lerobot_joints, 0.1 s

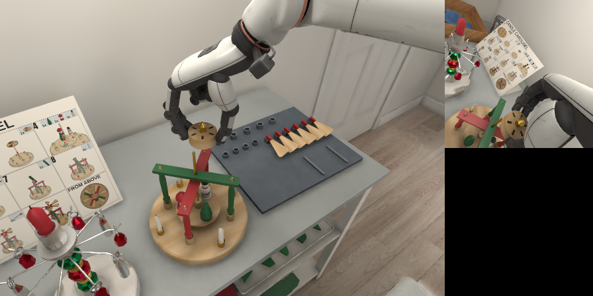R joints -14 -2 94 1 65 -49, 574 210 282, 0 0 -100, 77 64 0, 51, tips 21 29 177, 34 101 178, 9 101 178, -14 61 80, -31 59 72. Torso joints 395. Base. Camera 188 417 644, 61 -40 -68, -55 -84 1
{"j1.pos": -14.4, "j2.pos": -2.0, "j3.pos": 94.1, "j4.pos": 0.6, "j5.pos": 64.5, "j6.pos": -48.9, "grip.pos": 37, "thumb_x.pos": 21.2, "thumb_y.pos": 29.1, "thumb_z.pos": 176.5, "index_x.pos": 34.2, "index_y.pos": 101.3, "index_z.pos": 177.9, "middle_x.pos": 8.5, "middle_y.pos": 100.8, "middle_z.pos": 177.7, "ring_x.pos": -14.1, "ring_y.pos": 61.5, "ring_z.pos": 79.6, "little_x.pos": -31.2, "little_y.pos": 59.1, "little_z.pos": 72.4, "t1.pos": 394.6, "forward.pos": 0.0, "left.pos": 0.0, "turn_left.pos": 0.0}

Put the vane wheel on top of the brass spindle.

{"j1.pos": -16.8, "j2.pos": -2.1, "j3.pos": 94.7, "j4.pos": -0.4, "j5.pos": 63.0, "j6.pos": -45.8, "grip.pos": 26, "thumb_x.pos": 22.0, "thumb_y.pos": 37.6, "thumb_z.pos": 174.8, "index_x.pos": 33.5, "index_y.pos": 95.9, "index_z.pos": 176.9, "middle_x.pos": 8.5, "middle_y.pos": 97.5, "middle_z.pos": 176.8, "ring_x.pos": -14.3, "ring_y.pos": 61.9, "ring_z.pos": 79.3, "little_x.pos": -30.6, "little_y.pos": 59.0, "little_z.pos": 72.4, "t1.pos": 394.6, "forward.pos": 0.0, "left.pos": 0.0, "turn_left.pos": 0.0}
